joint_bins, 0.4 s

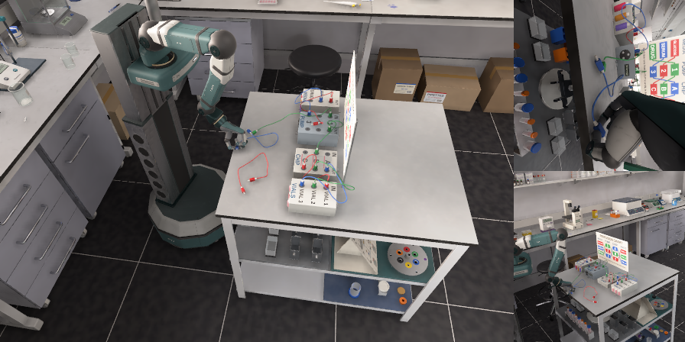R joints 7 75 133 -79 -51, 419 -60 1, 32 -51 -80, 85 53 0, 3, tips 18 31 106, 19 55 107, 6 43 71. Torso joints 822. Base. Camera 1007 -1030 1173, -30 58 -76, 91 41 -5

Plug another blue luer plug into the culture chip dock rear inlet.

126 146 124 91 94 3 128 128 128 128 128 128 128 128 128 128 128 128 128
